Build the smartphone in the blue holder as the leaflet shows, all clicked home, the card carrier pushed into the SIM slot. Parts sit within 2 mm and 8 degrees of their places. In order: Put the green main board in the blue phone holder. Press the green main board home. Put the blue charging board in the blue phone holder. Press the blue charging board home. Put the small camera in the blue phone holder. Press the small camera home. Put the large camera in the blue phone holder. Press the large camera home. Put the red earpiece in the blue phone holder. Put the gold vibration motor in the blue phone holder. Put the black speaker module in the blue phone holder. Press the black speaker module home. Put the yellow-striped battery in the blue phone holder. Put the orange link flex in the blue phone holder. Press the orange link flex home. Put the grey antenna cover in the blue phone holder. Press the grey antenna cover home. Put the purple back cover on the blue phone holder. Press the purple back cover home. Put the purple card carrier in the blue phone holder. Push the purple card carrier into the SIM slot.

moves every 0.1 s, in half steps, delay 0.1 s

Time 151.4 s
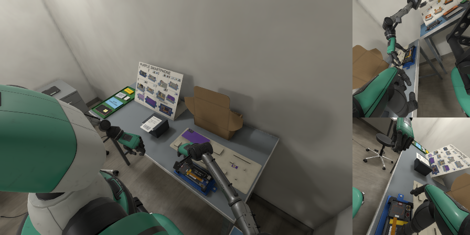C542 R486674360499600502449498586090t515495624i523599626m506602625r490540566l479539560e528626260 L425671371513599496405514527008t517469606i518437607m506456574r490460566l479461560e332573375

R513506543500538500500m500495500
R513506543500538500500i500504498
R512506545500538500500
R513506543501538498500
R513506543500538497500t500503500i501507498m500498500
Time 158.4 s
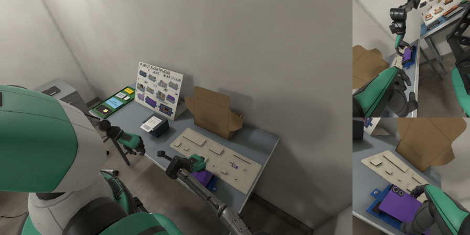C542 R494677347501600501566499575070t515504624i523588625m506590625r490541560l479540554e528625259 L425671371513599496405514527008t517469606i518437607m506456574r490460566l479461560e332573375

R500506500497502503500
R500512500496504505500
R499514502496504505500
R500510500495502503500
R498506499
hold
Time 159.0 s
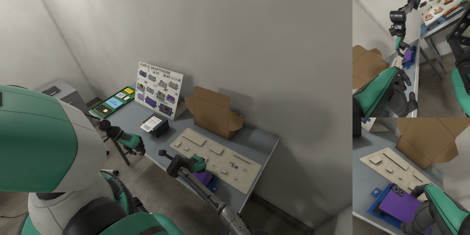C542 R494679348498600498568503573070t515504624i523589625m506590625r490541560l479540554e527626260 L425671371513599496405514527008t517469606i518437607m506456574r490460566l479461560e332573375

hold
R500502497500498500500
Rt501505501i500495501r500501499l500501499
R498502499500498500500
hold
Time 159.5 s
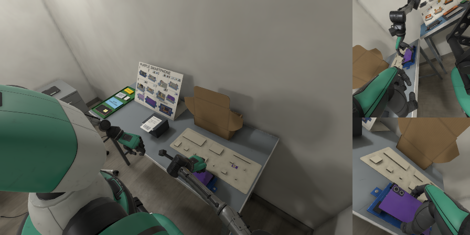C542 R494679348498600498567503574070t515504624i523589625m506590625r490541559l479540554e527626260 L425671371513599496405514527008t517469606i518437607m506456574r490460566l479461560e332573375

hold
hold
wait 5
R498500499500498500500
hold
hold
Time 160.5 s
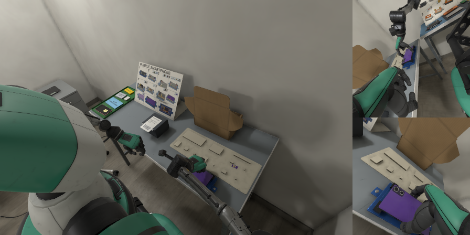C542 R494679348498600498567503574070t515504625i523589626m506590625r490541559l478541553e528626260 L425671371513599496405514527008t517469606i518437607m506456574r490460566l479461560e332573375

Rt500504500i500496500
Rt500501500i500499500m500499500
Rt500499500i500501500m500501500
Rt500498500i500501500m500502500
R500500500t500498500i500502500m500502500
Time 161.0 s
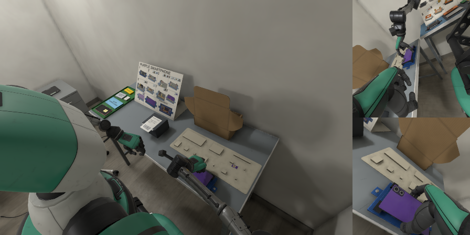C542 R493679347498600498567503575073t515503624i524591625m506591625r490541559l478541553e528626260 L425671371513599496405514527008t517469606i518437607m506456574r490460566l479461560e332573375

Rt500497500i500502500m500503500
Rt500497500i500503500m500503500
Rr500500502l500500502
Rt500498500r500499505l500499504
Rt500499500i500501500l500499503
Rr500499504
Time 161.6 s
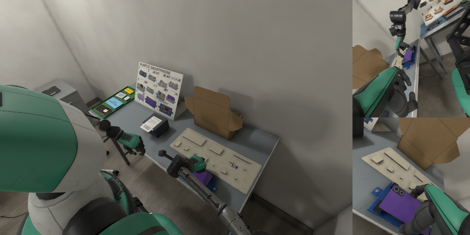C542 R494679347498600498566503575081t515499624i524594625m506595625r490541562l478540556e528626260 L425671371513599496405514527008t517469606i518437607m506456574r490460566l479461560e332573375

R500500500r500500502l500500502
Rr500500502
hold
R500500500504500495500
R501498498508500494500l501499501
R501498498507500495500
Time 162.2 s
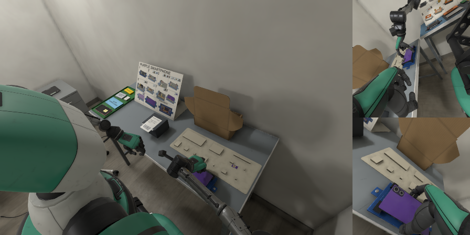C542 R494679348499600499566501575081t515499624i524595625m506595625r490540566l478540559e527626260 L425671371513599496405514527008t517469606i518437607m506456574r490460566l479461560e332573375

hold
hold
Rt500503500i500497500m500497500
Rt500505500i500495500m500495500
Rm500495500
Rt500505500i500495500m500495500
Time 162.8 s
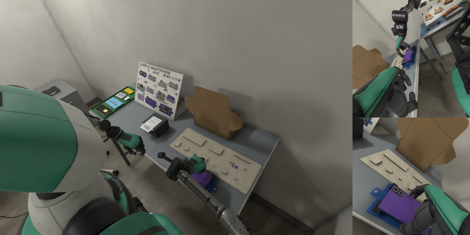C542 R494679348501600502566498575076t515501624i524592625m506592625r490540566l479539559e527627259 L425671371513599496405514527008t517469606i518437607m506456574r490460566l479461560e332573375

Rt500502500i500499500m500499500
Rt500506500i500498500m500498500r500500498l500500498
Rr500500497
Rt500507500i500497500m500497500r500500497l501500497
Rr500500497
Rm500497500r500500497l501501498
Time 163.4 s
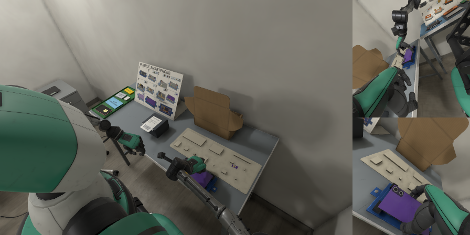C542 R494679347501600502566498575071t515503624i524589625m506589625r490540563l479539557e527627259 L425671371513599496405514527008t517469606i518437607m506456574r490460566l479461560e332573375

Rl500501498
Rr500501498
R498500499
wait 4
Rr500501499l500500499
Rt500505501
Rt500502500i500499500m500499500l501500500
Rt500499500i500501500m500501500r500499501l500500501
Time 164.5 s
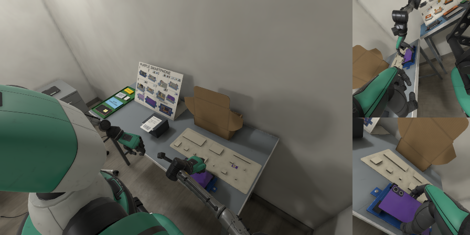C542 R494679347501600502566498575071t515504624i524589625m506589625r490541559l479540554e527627259 L425671371513599496405514527008t517469606i518437607m506456574r490460566l479461560e332573375

Rt500499500i500502500m500501500
Rt500498500i500502500m500502500
Rt500497500i500503500m500503500
Rt500496500i500504500m500504500r500500501
R500500500r500500502l500500502
Rt500499500r500500504
Rr500500504
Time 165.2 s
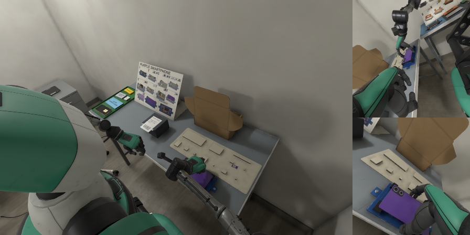C542 R494679347501600502566498575081t515498624i524595625m506594625r490540561l478540555e527627259 L425671371513599496405514527008t517469606i518437607m506456574r490460566l479461560e332573375

Rr500500502l500500502
Rr500500502
hold
Rl501499502
hold
R500498500
R500488500
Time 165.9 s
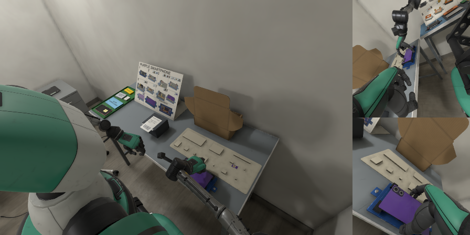C542 R494679347501600501566498575081t515498624i524595625m506595625r491540566l479539560e527627259 L425671371513599496405514527008t517469606i518437607m506456574r490460566l479461560e332573375

R503478503
R515480516
R528488529e505484512
R534494537500498500500
R532498536
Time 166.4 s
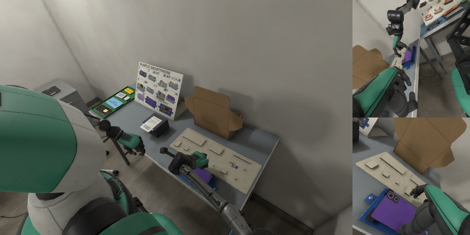C542 R498675352501600502566498575081t515498624i524595625m506595625r491540566l479539560e528625261 L425671371513599496405514527008t517469606i518437607m506456574r490460566l479461560e332573375

R522506524
R511510512
R503512503
R501510498
R500514497
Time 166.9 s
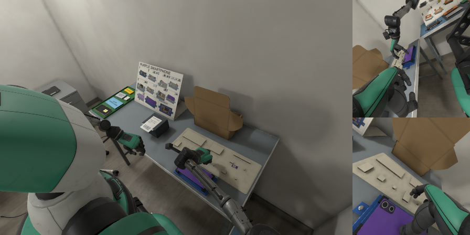C542 R502677356501600502566498575082t514497624i524595625m506595625r491540566l479539560e528624263 L425671371513599496405514527008t517469606i518437607m506456574r490460566l479461560e332573375

R500518497t501502501
R500520497
R501524496t501503501
R500524494t502504501
R498524493t502505501
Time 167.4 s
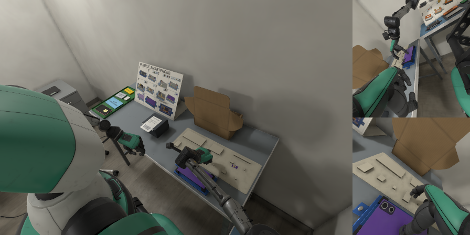C542 R502677357500600501566499575084t514496624i524595625m506595625r491540566l479539560e528624263 L425671371514599496405514527008t517469606i518437607m506456574r490460566l479461560e332573375

Rt502506501
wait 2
Rt503506501
R500520494 L504500501
R500508494t503507501 L520500499500494503500
R500492494 L535502499500488503500e533494532
R501480496504498495500 L541504496500488503500e539492537
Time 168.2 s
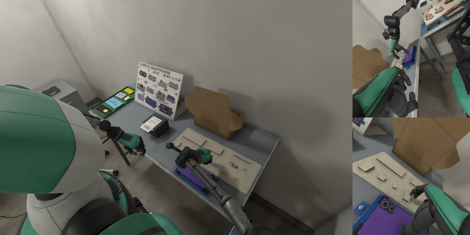C542 R502677356500600500566500575080t515500625i524595625m506595625r491540566l479539560e528624263 L428671371513599497404513525008t517469606i518437607m506456574r490460566l479461560e336572378

R502478494503496497500t501500500 L535502496502490501500e536492531
R502482489501494498500t499496499 L528498495501490498500e515514516
R502484489501494498500t498496499 L525498495500492497500e483546501
R502486489501494498500 L524500497500492500500
R502486489501494498500 L525500498500492500500
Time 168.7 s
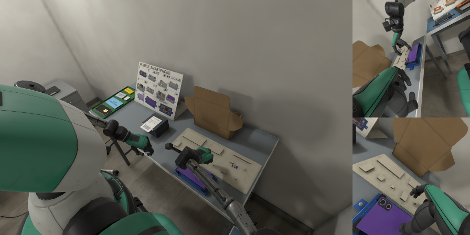C542 R502673354501600501563498578080t516500624i524595625m506595625r491540566l479539560e530622260 L436671369513599497402513517008t517469606i518437607m506456574r490460566l479461560e339576382

R505486488500494500500t500499500 L527500497500492500500
R505486485502490501500 L531502495502492501500
R509492468502480501500 L559504490500484503500
R513496448503470500500e514468422 L588502487500474503500
R516500439503464500500 L604502484502470501500
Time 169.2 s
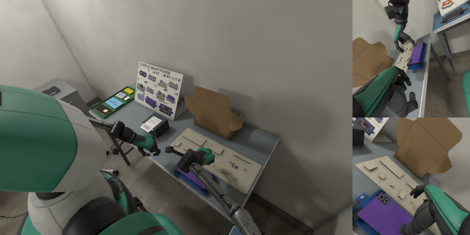C542 R504669350501600503554497584081t515499624i524595625m506595625r491540566l479539560e532619253 L445672368512599498401512508008t517469606i518437607m506456574r490460566l479461560e338595384

R518500439503464500500 L607500484502468501500e590670488
R518502439502464501500 L608502483502468501500e611644482
R518500439502464501500 L608502483502470501500
R517500438502464501500 L605502483502470501500
R516502439503464500500 L605502483500470503500
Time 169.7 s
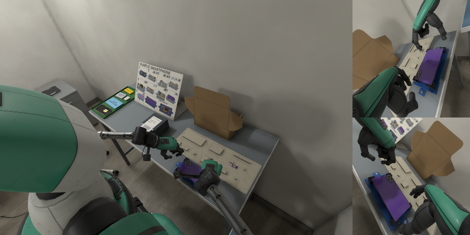C542 R508669333501600505524495597081t515499624i524595625m506595625r491540566l479539560e532609228 L473673364510600500403509479008t517469606i518437607m506456574r490460566l479461560e363637380

R517502441504464501500 L605502483500468503500
R518500439503462503500 L606502481502468501500
R518500439502462501500 L606502481502470501500
R517502441503464500500 L605502483502470501500e619500461
R517502441502464501500 L604502484502470501500e617482466
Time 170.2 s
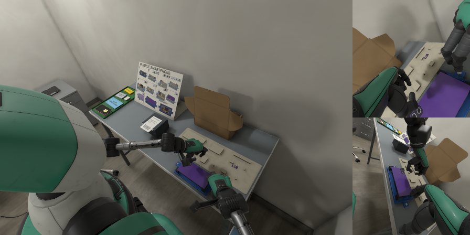C542 R512669317498600508489492599081t515499624i524595625m506595625r491540566l479539560e525599210 L502674360506600501413506452008t517469606i518437607m506456574r490460566l479461560e398650370

R516502442502466501500 L605502486502470501500e614474461
R514500451502470501500 L605504486502470501500e611466451
R510500461502476501500 L604506484500470500500e609446460
R507500480500486500500 L598508487500472500500e606426470
R501500493500494500500 L589514492500474500500e594418468
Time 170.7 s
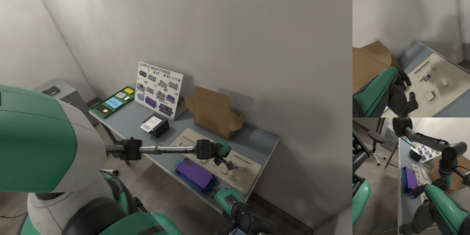C542 R516669303496599510462489592081t515499624i524595625m506595625r491540566l479539560e519593201 L530675355503600502430504429008t517469606i518437607m506456574r490460566l479461560e429641359

L558530497500482500500e563438473
L528544501501492498500e532464485
L507544504e511486496
L500530503e503496500
R500500500 L497518503e503498505
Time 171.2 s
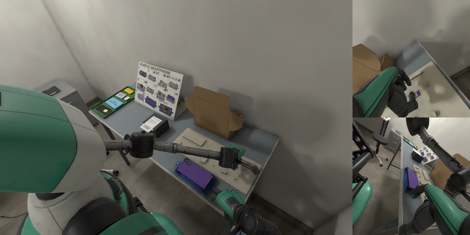C542 R516669302496599510460489591081t515499624i524595625m506595625r491540566l479539560e518593201 L543684353502600503440504420008t517469606i518437607m506456574r490460566l479461560e444628353

Le503494508
L502500501
hold
Le505492504
L497500500500498500500
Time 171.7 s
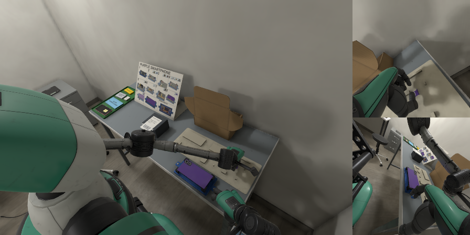C542 R516669302496599510460489591081t515499624i524595625m506595625r491540566l479539560e518593201 L543686354502600503439504421008t517469606i518437607m506456574r490460566l479461560e444627354

L499500502
hold
hold
hold
Rt505503501i500503500m500501500
Rt530519500i500512497m500509500r499499505l500500501
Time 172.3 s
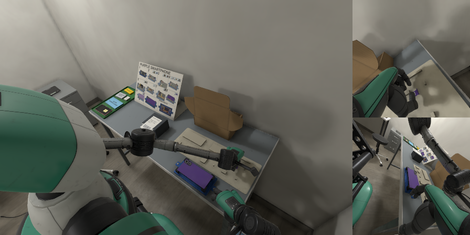C542 R516669302496599510460489591081t515499624i524595625m506595625r491540566l479539560e518593201 L543686354502600503440504420008t517469606i518437607m506456574r490460566l479461560e444626354

Rt553546488i502531487m499526497r498509535l499500516
Rt551569469i503541476m499540490r493551554l492521540
Rt518579455i502529480m498545479r493595530l483564536
Rt488563460i501515487m499527484r495587499l482577510
Ri500506493m499512489r499548482l488558486
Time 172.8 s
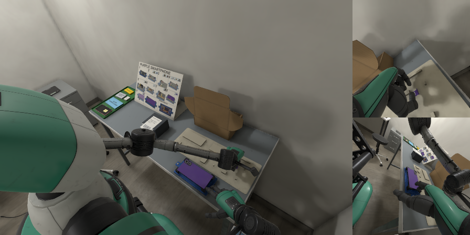C542 R516669302496599510460489591045t576581588i526638603m505644611r483612619l466581605e518593201 L543686354502600503440504420008t517469606i518437607m506456574r490460566l479461560e445626354

Rt486512494i500502498m500501498l496523486
Rt495498506i501493507m500481512r500493505
Rt494489514i502485513m500425516r503446517l502482511
Rt486482517i502474519m501396479r506406490l511438511
Rt477481513m501420444r506416449l517421478
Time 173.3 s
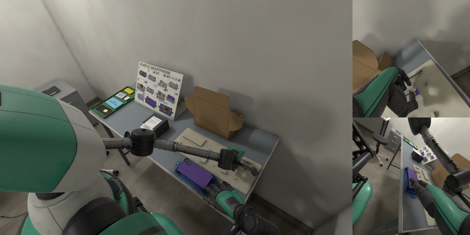C542 R516669302496599510460489591013t556599581i528634607m505619622r484620616l460615593e518593201 L543686354502600503440504420008t517469606i518437607m506456574r490460566l479461560e445626354

Rt481486507m501468446r504457443l514444454
Rt490493502i500493503l509481461
Rt497497501m500501493l502500483
Rt500498500i500497501r500501495l501500494
Rr500502496l500501496 L500488500499500502500e503488508
